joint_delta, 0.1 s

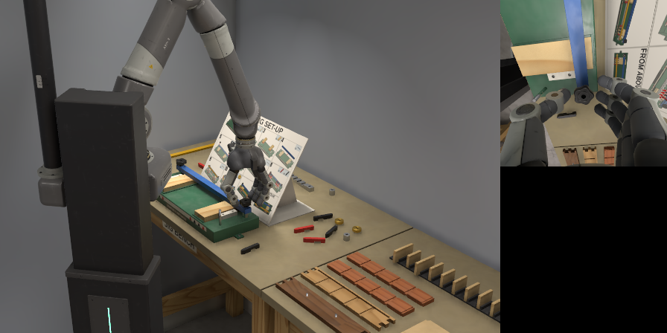R joints 37 26 -20 137 19 23 -30, 265 -296 104, 0 0 -100, 59 -81 0, 46, tips 0 -36 176, 30 33 178, 0 33 178, -30 33 178. Torso joints 881. Base. Camera -1614 -621 1053, 90 15 -40, 17 -99 0

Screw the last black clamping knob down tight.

R565491567502421486322501t500500500i500500500m500500500r500499500 B500500500
